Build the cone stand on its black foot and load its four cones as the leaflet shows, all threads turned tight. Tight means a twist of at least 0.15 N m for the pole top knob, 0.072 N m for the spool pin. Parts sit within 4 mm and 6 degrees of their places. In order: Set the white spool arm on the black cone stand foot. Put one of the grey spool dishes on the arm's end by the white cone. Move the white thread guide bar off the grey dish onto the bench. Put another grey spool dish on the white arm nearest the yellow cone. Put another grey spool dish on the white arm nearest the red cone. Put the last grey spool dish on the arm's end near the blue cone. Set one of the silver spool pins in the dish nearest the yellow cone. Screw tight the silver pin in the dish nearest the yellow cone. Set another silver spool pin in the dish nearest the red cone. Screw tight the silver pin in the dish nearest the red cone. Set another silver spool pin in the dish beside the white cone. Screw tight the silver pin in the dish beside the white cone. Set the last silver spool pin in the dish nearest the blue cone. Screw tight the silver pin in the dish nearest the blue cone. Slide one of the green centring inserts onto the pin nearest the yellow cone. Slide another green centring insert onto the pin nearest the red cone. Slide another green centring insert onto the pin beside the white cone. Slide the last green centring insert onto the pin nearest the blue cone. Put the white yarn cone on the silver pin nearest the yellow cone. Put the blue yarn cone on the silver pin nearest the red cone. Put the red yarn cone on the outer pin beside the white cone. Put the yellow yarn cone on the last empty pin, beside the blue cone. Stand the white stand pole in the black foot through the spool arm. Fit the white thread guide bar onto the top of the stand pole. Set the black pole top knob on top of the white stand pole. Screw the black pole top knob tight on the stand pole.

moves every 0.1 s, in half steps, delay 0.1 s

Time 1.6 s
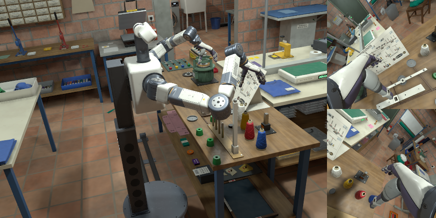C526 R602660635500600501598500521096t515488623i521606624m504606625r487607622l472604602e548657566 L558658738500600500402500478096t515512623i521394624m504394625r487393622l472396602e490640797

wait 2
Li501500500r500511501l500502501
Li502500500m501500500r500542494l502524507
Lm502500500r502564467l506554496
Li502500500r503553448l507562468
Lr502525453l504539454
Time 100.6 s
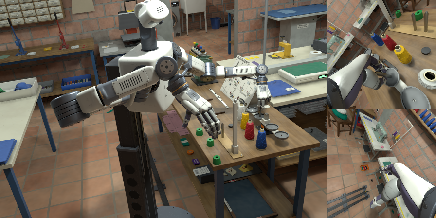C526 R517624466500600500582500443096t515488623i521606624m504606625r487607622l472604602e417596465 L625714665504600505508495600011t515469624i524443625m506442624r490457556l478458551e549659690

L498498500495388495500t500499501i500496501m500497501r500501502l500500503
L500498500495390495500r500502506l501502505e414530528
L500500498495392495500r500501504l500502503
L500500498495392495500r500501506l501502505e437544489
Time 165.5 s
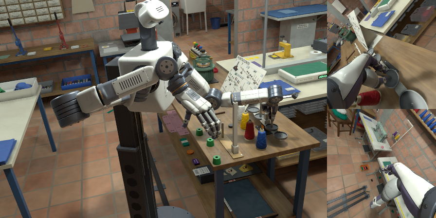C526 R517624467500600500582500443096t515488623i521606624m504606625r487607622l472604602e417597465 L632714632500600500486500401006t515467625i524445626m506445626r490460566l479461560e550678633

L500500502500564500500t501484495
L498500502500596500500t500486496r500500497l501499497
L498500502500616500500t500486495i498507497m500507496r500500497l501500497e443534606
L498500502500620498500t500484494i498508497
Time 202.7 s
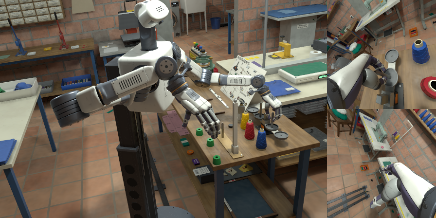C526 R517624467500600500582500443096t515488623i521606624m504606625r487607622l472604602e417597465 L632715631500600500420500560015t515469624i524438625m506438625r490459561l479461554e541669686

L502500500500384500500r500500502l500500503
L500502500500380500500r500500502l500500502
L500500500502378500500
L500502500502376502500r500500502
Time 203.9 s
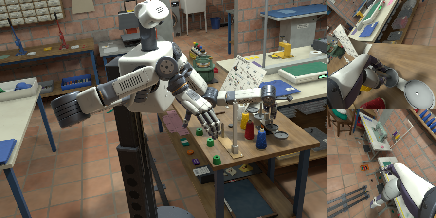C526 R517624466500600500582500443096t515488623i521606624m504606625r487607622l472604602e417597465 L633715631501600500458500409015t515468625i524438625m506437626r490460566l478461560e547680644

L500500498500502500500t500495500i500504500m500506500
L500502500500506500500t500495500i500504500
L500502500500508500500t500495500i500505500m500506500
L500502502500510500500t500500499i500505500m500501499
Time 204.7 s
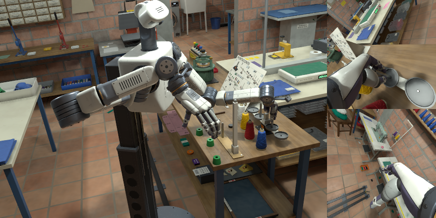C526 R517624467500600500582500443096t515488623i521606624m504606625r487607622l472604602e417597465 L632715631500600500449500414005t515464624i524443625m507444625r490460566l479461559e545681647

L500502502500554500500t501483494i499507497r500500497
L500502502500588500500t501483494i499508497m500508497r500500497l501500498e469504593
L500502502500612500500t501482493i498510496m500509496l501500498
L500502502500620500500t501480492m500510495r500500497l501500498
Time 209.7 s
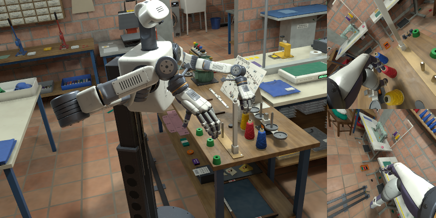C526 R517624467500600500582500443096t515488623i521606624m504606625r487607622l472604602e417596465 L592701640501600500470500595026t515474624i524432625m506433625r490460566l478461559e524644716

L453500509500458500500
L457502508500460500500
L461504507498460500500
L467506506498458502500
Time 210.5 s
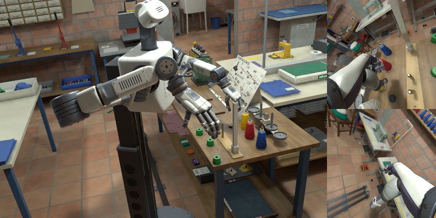C526 R517624467500600500582500443096t515488623i521606624m504606625r487607622l472604602e417596465 L579702642501600500426501568026t515474624i524432625m506433625r490460566l478461559e507643720

L482508503502458500500
L480508504500458500500
L480508504500458500500
L482508503500458500500
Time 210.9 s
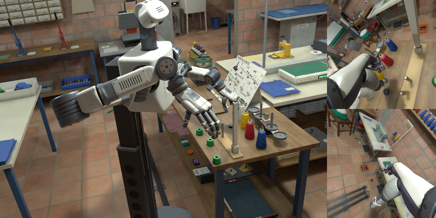C526 R517624467500600500582500443096t515488623i521606624m504606625r487607622l472604602e417596465 L575704643501600499409501541026t515474624i524432625m506433625r490460566l478461559e494658713

L482508503502458502500
L482508503500458502500
L482508503500460500500
L482508503500460500500
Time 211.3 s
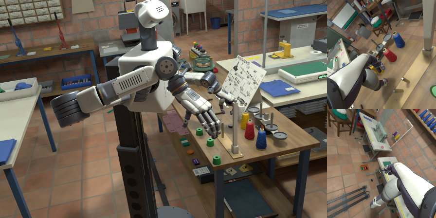C526 R517624467500600500582500443096t515488623i521606624m504606625r487607622l472604602e417596465 L571705644500600500401500513026t515474624i524432625m506433625r490460566l478461559e487668704

L482508503502460500500
L480508504500458500500
L480508504500458500500
L480508504500458500500
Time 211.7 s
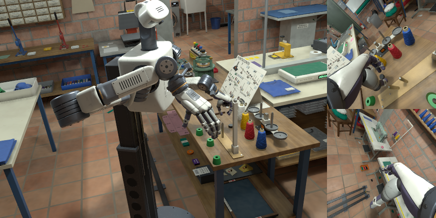C526 R517624467500600500582500443096t515488623i521606624m504606625r487607622l472604602e417596465 L568707645501600500401501485026t515474624i524432625m506433625r490460566l478461559e480676694

L482508503502458502500
L482508503502458502500
L484508503500460500500e488528449
L482508503500460500500e489524451
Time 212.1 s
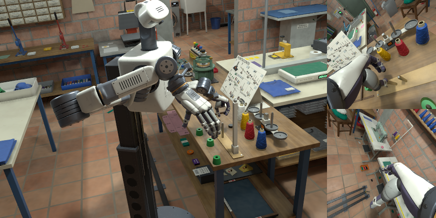C526 R517624467500600500582500443096t515488623i521606624m504606625r487607622l472604602e417596465 L564708645500600500409500458026t515474624i524432625m506433625r490460566l478461559e477683682

L482508503500462500500e491522453
L484506503500464500500e491520453
L488506502500472500500
L492504501500480502500
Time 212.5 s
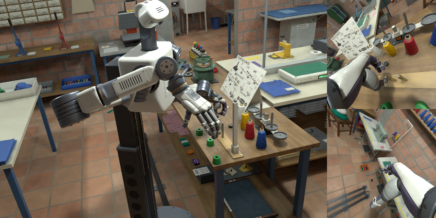C526 R517624467500600500582500443096t515488623i521606624m504606625r487607622l472604602e417596465 L561710646501600500423500436026t515474624i524432625m506433625r490460566l478461559e475686674

hold
hold
hold
hold
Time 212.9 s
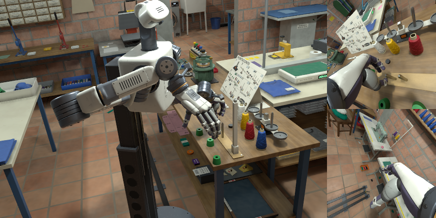C526 R517624467500600500582500443096t515488623i521606624m504606625r487607622l472604602e417596465 L560710646500600500427500432026t515474624i524432625m506433625r490460566l478461559e475687672

hold
L501522504
L501542506
L499558506
L498560502502502498500
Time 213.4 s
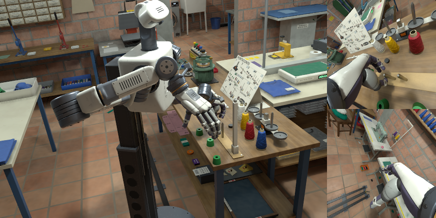C526 R517624467500600500582500443096t515488623i521606624m504606625r487607622l472604602e417596465 L560716647499600500427500432026t515474624i524432625m506433625r490460566l478461559e472686673

L500558500e485492507
L500548500e491494506
L500530500e497496505
hold
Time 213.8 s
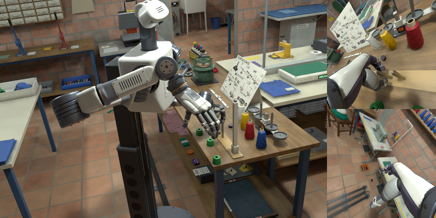C526 R517624467500600500582500443096t515488623i521606624m504606625r487607622l472604602e417596465 L560725647500600501426501433026t515474624i524432625m506433625r490460566l478461559e470685673

hold
hold
Lt500496500i500505500m500505500
hold
Lt500496500i500505500
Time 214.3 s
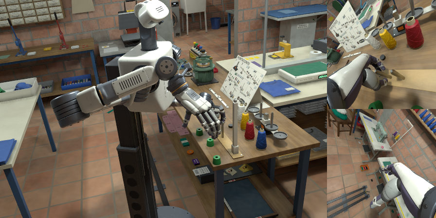C526 R517624467500600500582500443096t515488623i521606624m504606625r487607622l472604602e417596465 L560726647501600501426501433020t515471624i524436625m506436625r490460566l478461559e470685674

Lt500496500i500505500m500505500
Lt500496500i500505500m500505500
Lt500496500i500505500
Lt500496500i500505500m500505500
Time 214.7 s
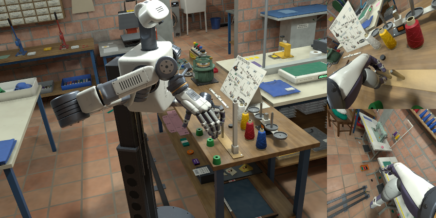C526 R517624467500600500582500443096t515488623i521606624m504606625r487607622l472604602e417596465 L560726647501600501426501433010t515467624i524441625m506442625r490460566l478461559e470685674

Lt500496500i500505500m500505500
Lt499500500i500506500
Lt500501500i499500500m500505500
Lt501495499i499503499m500501499
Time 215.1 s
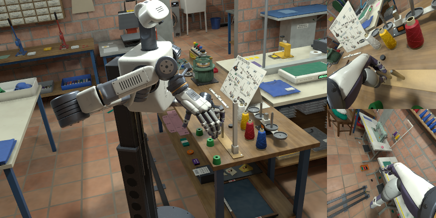C526 R517624467500600500582500443096t515488623i521606624m504606625r487607622l472604602e417596465 L560726647501600501426501433006t515467625i524445626m506446626r490460566l478461559e470685674

Lt502489497i499503498m500502498r500500498l501500498
Lt501486496i499505498m500502498r500500497
Lt501491497i499504498l501500497
L500492500t501491497i498506498m500504498r500500497
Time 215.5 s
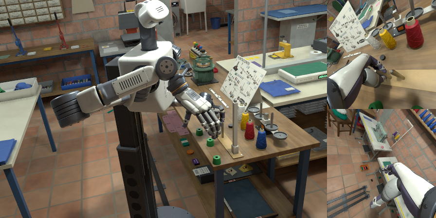C526 R517624467500600500582500443096t515488623i521606624m504606625r487607622l472604602e417596465 L560726647501600501426501433004t515464624i524444626m506445625r490460563l479460557e470685674

L500476500r500500497l500500498
L500464500l500500498
L500462500r500500497l500500498
L500470500l501499498
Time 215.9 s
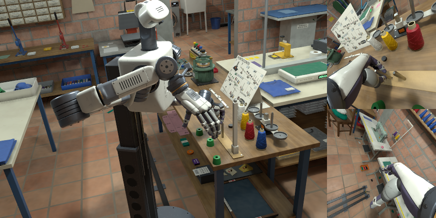C526 R517624467500600500582500443096t515488623i521606624m504606625r487607622l472604602e417596465 L560721647501600501426501433004t515464624i524444626m506445625r490460560l479460555e471685673

Lt501490497r500499497l500499498
L500496500i499507498l500499498
Lr500499498l500499498
Lm500505498r500499498
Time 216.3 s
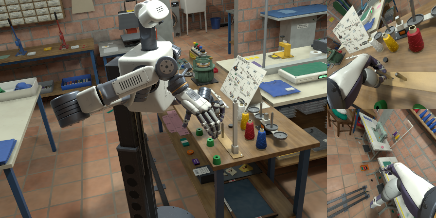C526 R517624467500600500582500443096t515488623i521606624m504606625r487607622l472604602e417596465 L560719647501600501426501433004t515464624i524445626m506445625r490459558l479459552e471686673

L502498500t501489497l500499499
L516484499500498500500r500499499
L534468498500496500500r499499499
L554448496500496500500r499498499e574528482
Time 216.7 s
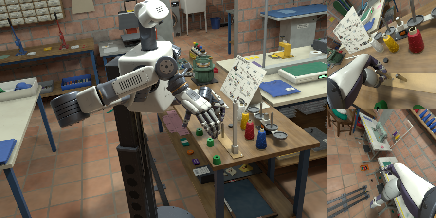C526 R517624467500600500582500443096t515488623i521606624m504606625r487607622l472604602e417596465 L563716647501600501427501432004t515464624i524445626m506446625r490458556l478458551e475687672

L568436495500494500500t502488496i498507497e596528478
L579426495500494498500e615526472
L583424497500494498500e624520467
L586426504500492500500e627510470
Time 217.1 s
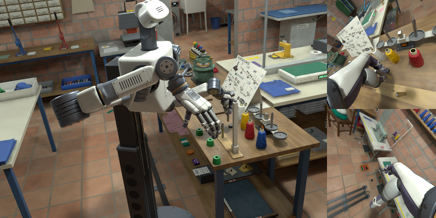C526 R517624467500600500582500443096t515488623i521606624m504606625r487607622l472604602e417596465 L575704646501600500429501429004t515464624i524445626m506446625r490457556l478458551e489691668

L590436514500490500500
L595452529502490498500
L596470545502490498500
L592488558502488498500
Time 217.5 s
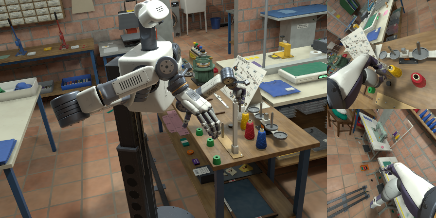C526 R517624466500600500582500443096t515488623i521606624m504606625r487607622l472604602e417596465 L596692651502600501435502424004t515464624i524445626m506446625r490457556l478458551e517691663

L588502569500488498500
L578518577500488498500e537482522
L567528585501490496500
L550544590501490496500
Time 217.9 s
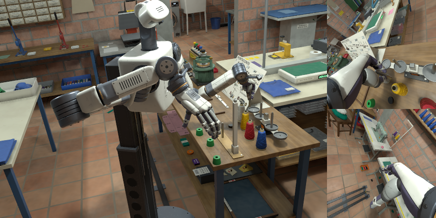C526 R517624466500600500582500443096t515488623i521606624m504606625r487607622l472604602e417596465 L610694663502600501440502420004t515464624i524445626m506446625r490457556l478458551e525688665

L538552593502490498500
L527558591502492498500
L521552581502494498500
L516546566502494498500
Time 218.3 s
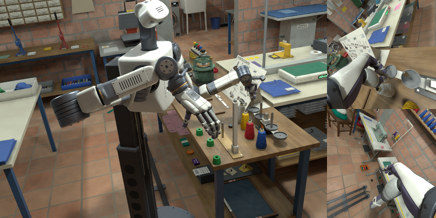C526 R517624467500600500582500443096t515488623i521606624m504606625r487607622l472604602e417596465 L617703681503600502445503417004t515464624i524445626m506446625r490457556l478458551e525686670

L511534547
L505518526
L502506510
hold
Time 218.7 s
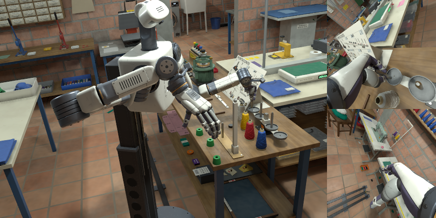C526 R517624467500600500582500443096t515488623i521606624m504606625r487607622l472604602e417596465 L619709689504600502447504415004t515464624i524445626m506446625r490457556l478458551e524686673

hold
hold
L510508498
L520518498500500502500
L520524498
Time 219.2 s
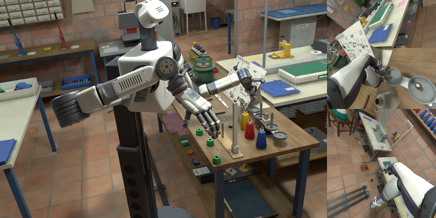C526 R517624467500600500582500443096t515488623i521606624m504606625r487607622l472604602e417596465 L621711689503600502447504415004t515464624i524445626m506446625r490457556l478458551e526685672

L508522499e502498502
L496514499
L490506500
L487502498500500498500
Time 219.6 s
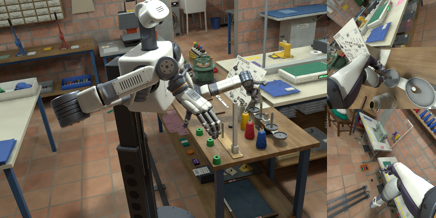C526 R517624467500600500582500443096t515488623i521606624m504606625r487607622l472604602e417596465 L622714689503600503447504415004t515464624i524445626m506446625r490457556l478458551e525685672

L487502496
hold
hold
hold
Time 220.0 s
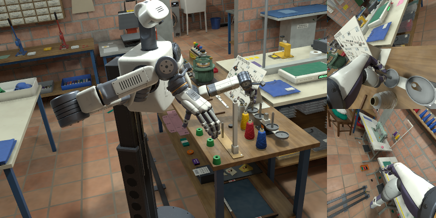C526 R517624467500600500582500443096t515488623i521606624m504606625r487607622l472604602e417596465 L620714688504600502447504415003t516464624i524444626m506446625r490457556l478458551e524686672

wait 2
L500500500502514500500
L500500500502530502500
L500500500502562502500
L500500500502586502500
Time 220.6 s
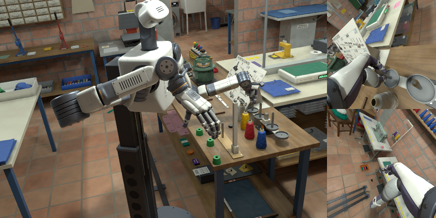C526 R517624466500600500582500443096t515488623i521606624m504606625r487607622l472604602e417596465 L620714688503600503436505423003t516464624i524444626m506446625r490457556l478458551e520685677

L498502500503602504500
L500500500503606504500
L500500498503608504500
L500500498502606502500
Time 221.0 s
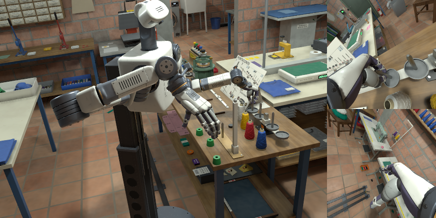C526 R517624467500600500582500443096t515488623i521606624m504606625r487607622l472604602e417596465 L620714689503600503402503480003t516464624i524444626m506446625r490457556l478458551e513675696

L500500498502604502500
L500500500502602502500
L502500500503604504500e551452525
L502500500503604504500
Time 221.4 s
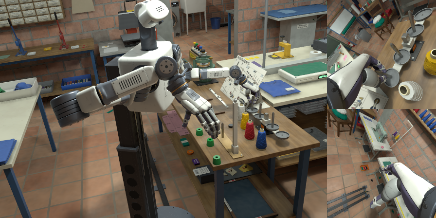C526 R517624467500600500582500443096t515488623i521606624m504606625r487607622l472604602e417596465 L620714689503600504412501547003t516464624i524444626m506446625r490457556l478458551e519661708

L502500498501606504500
L500498498500606502500
L500498498502608502500t500489497
L502500498504602501500
